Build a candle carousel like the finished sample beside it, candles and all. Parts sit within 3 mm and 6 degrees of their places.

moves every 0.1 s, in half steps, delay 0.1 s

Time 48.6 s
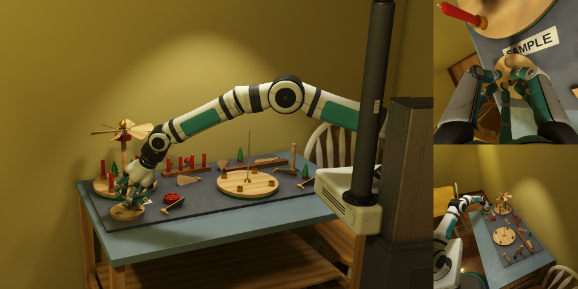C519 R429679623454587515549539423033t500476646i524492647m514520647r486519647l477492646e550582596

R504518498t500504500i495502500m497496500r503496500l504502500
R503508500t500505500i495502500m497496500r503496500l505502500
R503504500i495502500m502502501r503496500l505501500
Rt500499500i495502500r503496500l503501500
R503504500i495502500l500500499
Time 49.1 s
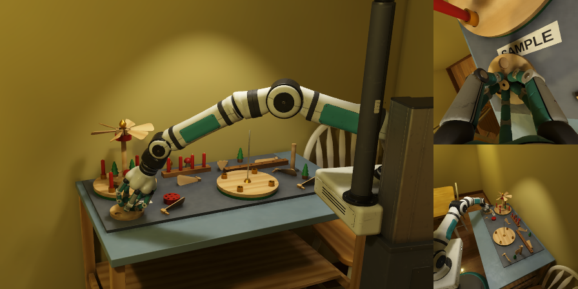C519 R429684623454587515549540423020t500481647i517494647m510514646r489514647l482494647e549585596

Rt500502499i498500499m501500501r502498499l503501499
R503504500t500508497i492503495m497495498r505492495l510503495
Rt500513494i486505490m493490494r509487490l517505491
Rt500515493i482506488m491487491r512484488l520507488
Ri483506489
Ri484506490r511485489
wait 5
R503498500t500514492i485507491
R503494500
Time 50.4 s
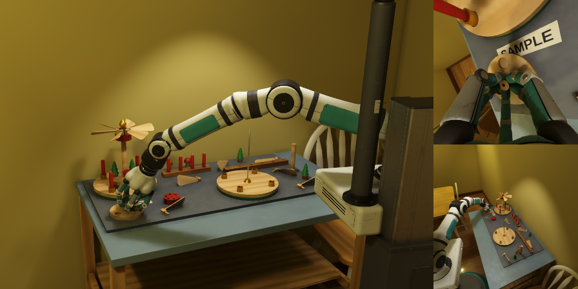C519 R429684623454587515549539422017t500482647i514495646m509514645r491512646l483494647e549585596

R503486500
R503476500
R503472500t500511494i487505492m492489492r508487491l516505490
R501472498t500509496i489505494m493491494r505488494l513503493
R501478498t500509495i488506493m492490493r506487492l514503492
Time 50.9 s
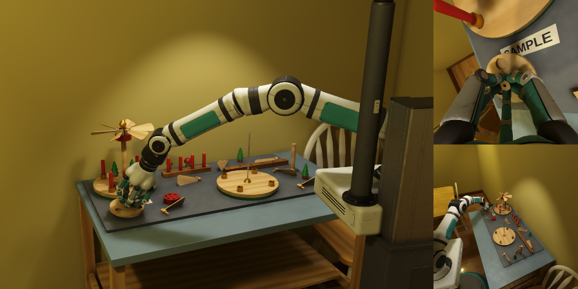C519 R429680623454587515549539423017t500483646i515495646m510513645r492514647l484496646e550583596

R501484498t500511494i487506492m491489492r507485491l516503491
Rt500512493i485507490m490487491r508483489l518503490
Ri484507489m490487490r509483488l518504489
Ri484507490
Rr509483489
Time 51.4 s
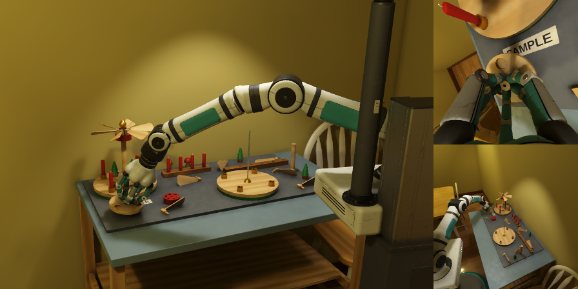C519 R429678623454587515549539423017t500483646i515495646m509513645r492514647l484496646e550582596

hold
hold
R518484500498504499500
R537468499497506497500i485508490m490487490r508483489l519503489
R564448504497510495500
R588438510496514492500
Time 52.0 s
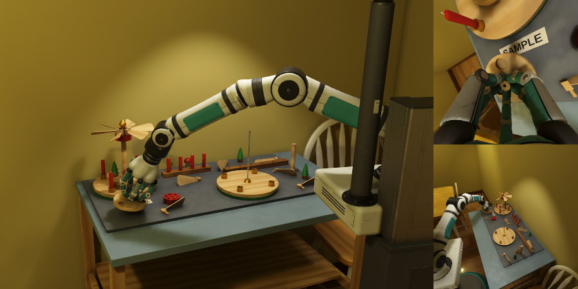C519 R434674623455588515548538420017t500483646i515496646m509513645r492514647l484496646e552576596

R600432520496518492500
R604434531496522492500
R602434543496526492500
R600434549496528492500
R596432551496530492500i486508491m490486490
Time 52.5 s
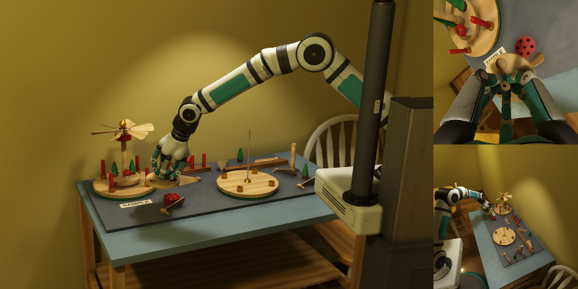C519 R461656632465591520533532411017t500483646i515496646m509513645r492514647l484496646e568552596

R593432554498530493500
R595430555498532496500
R596430553498534496500
R596432553498534496500
R597436555500534497500
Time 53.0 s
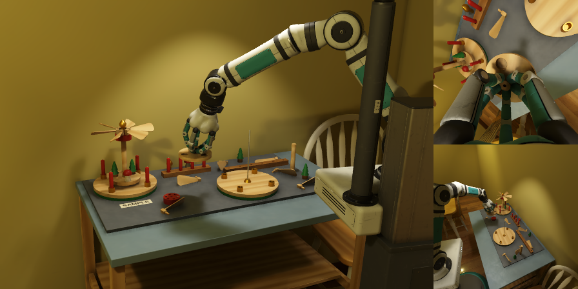C519 R486639646475593526507529405017t500483646i515496646m509513645r492514647l484496646e587537597

R600444554501536498500
R602452559500536500500
R603464564500538500500
R602474571502538501500
R597484575502536501500
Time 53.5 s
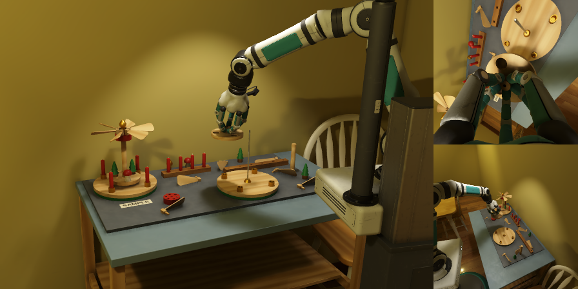C519 R513627662484593533475529407017t500483646i515496646m509513645r492514647l484496646e604528596

R588492573499534502500
R566498558500528500500
R543500539500518500500t501512493m489486489
R522498518500508500500
hold
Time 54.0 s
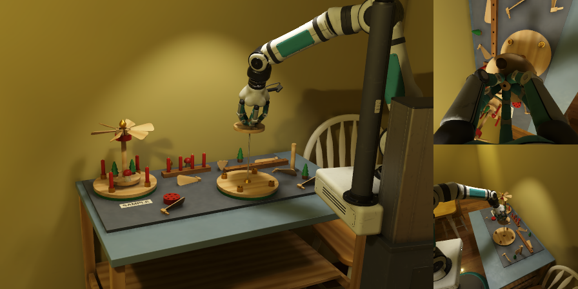C519 R531626677491593535454527416017t500483646i515496646m509514645r492514647l484496646e611527597

Rt501512494i487508492r508483490
R501498498503500500500
hold
R503498500500500500500
hold
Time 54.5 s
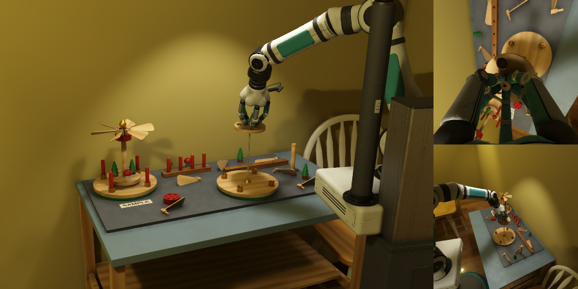C519 R531626678492593536453528416017t500483646i515497646m508514645r491513647l484495646e611527598

hold
Rt501512493i486506492m490484489r509483489l518505489
R501502498498494499500
R500506497495488496500
R500508500495490496500
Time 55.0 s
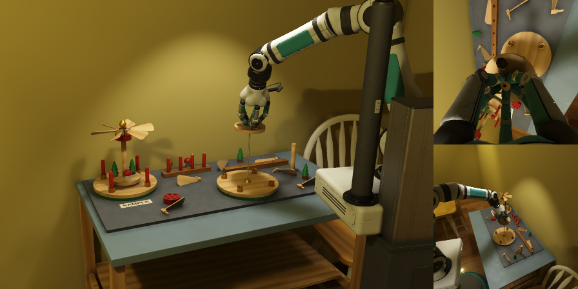C519 R531626678492593535456528415016t500483646i515497646m508514645r491513647l484495646e610527598

R501508498
R503508497
R503508497
R503510500
Rt501512494i487506492m491484489r510483489l518506490
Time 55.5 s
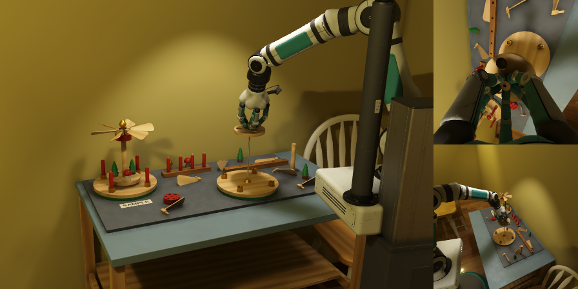C519 R531629678492594533459527413016t500483646i515497646m508514645r491513647l484496646e609528599

R501502498
R503498497
hold
hold
hold
R503508500
